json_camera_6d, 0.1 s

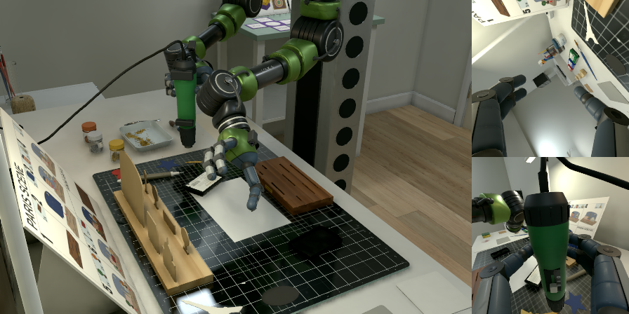R -120 -163 1214, -14 47 -87, -99 -7 12, 41, tips 0 -30 145, 12 30 146, -12 28 145. L -2 51 878, -5 60 -80, 64 64 43, 75, tips 0 47 146, 12 -46 147, -12 -45 147. Base. Camera 634, 0 -88 -47
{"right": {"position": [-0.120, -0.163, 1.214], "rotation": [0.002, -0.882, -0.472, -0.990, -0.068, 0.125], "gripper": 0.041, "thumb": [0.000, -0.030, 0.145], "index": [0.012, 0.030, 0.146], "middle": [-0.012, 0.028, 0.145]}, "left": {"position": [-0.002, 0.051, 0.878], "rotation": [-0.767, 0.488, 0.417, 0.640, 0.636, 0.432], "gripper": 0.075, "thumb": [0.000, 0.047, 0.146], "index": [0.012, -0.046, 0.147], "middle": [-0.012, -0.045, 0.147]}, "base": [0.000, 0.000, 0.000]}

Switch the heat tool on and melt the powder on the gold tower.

{"right": {"position": [-0.117, -0.163, 1.214], "rotation": [0.001, -0.881, -0.472, -0.991, -0.064, 0.118], "gripper": 0.027, "thumb": [0.000, -0.002, 0.135], "index": [0.012, 0.006, 0.139], "middle": [-0.012, 0.003, 0.136]}, "left": {"position": [-0.002, 0.051, 0.878], "rotation": [-0.767, 0.488, 0.417, 0.640, 0.636, 0.432], "gripper": 0.076, "thumb": [0.000, 0.047, 0.146], "index": [0.012, -0.045, 0.147], "middle": [-0.012, -0.045, 0.147]}, "base": [0.000, 0.000, 0.000]}
